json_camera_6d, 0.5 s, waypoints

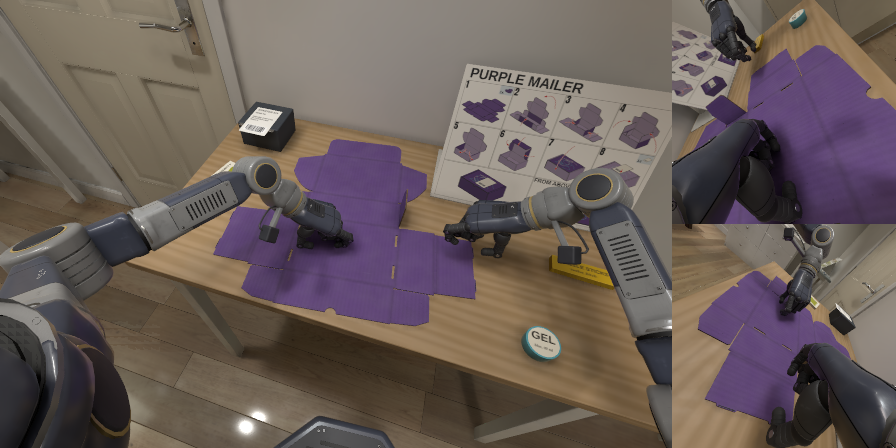R 267 51 667, -10 58 81, -94 -33 12, 29, tips 16 16 107, 16 77 107, 6 44 74, -10 40 66, -22 39 59. L -27 53 731, -1 61 79, -100 0 -1, 27, tips 17 -18 106, 16 -77 106, 6 -43 73, -10 -41 64, -21 -39 59. Base. Head 12 52. Camera 1386, 0 -62 -79
{"right": {"position": [0.267, 0.051, 0.667], "rotation": [-0.333, 0.747, -0.576, -0.937, -0.327, 0.119], "gripper": 0.029, "thumb": [0.016, 0.016, 0.107], "index": [0.016, 0.077, 0.107], "middle": [0.006, 0.044, 0.074], "ring": [-0.010, 0.040, 0.066], "little": [-0.022, 0.039, 0.059]}, "left": {"position": [-0.027, 0.053, 0.731], "rotation": [0.002, 0.789, -0.614, -1.000, -0.002, -0.006], "gripper": 0.027, "thumb": [0.017, -0.018, 0.106], "index": [0.016, -0.077, 0.106], "middle": [0.006, -0.043, 0.073], "ring": [-0.010, -0.041, 0.064], "little": [-0.021, -0.039, 0.059]}, "base": [0.000, 0.000, 0.000], "head": [0.210, 0.906]}

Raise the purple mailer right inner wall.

{"right": {"position": [0.271, 0.088, 0.707], "rotation": [-0.320, 0.746, -0.584, -0.942, -0.316, 0.114], "gripper": 0.029, "thumb": [0.016, 0.016, 0.107], "index": [0.016, 0.077, 0.107], "middle": [0.007, 0.044, 0.075], "ring": [-0.010, 0.040, 0.066], "little": [-0.021, 0.039, 0.060]}, "left": {"position": [-0.026, 0.063, 0.742], "rotation": [-0.002, 0.785, -0.620, -1.000, -0.002, 0.000], "gripper": 0.028, "thumb": [0.016, -0.017, 0.107], "index": [0.016, -0.077, 0.107], "middle": [0.006, -0.043, 0.073], "ring": [-0.010, -0.041, 0.064], "little": [-0.021, -0.039, 0.059]}, "base": [0.000, 0.000, 0.000], "head": [0.209, 0.906]}
